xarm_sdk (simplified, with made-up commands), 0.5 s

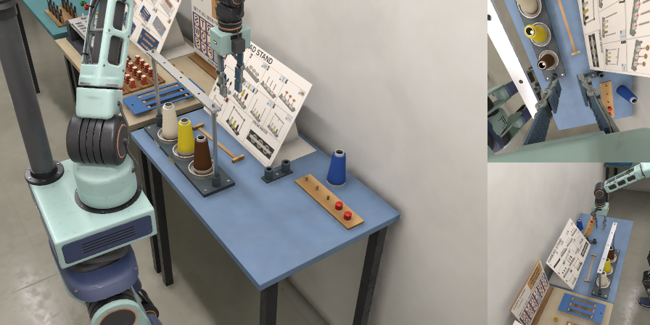R 479 252 301, 0 1 -100, 100 7 0, 38. Base. Camera -187 -1024 1151, 38 69 -62, 87 -49 0
arm.set_servo_cartesian([479.0, 252.2, 301.0, -180.0, -0.5, 93.8])
arm.set_gripper_position(231)
base.move(0.0, 0.0, 0.0)

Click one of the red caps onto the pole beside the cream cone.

arm.set_servo_cartesian([529.9, 159.5, 233.3, -180.3, -0.3, 93.8])
base.move(0.0, -0.1, 0.0)
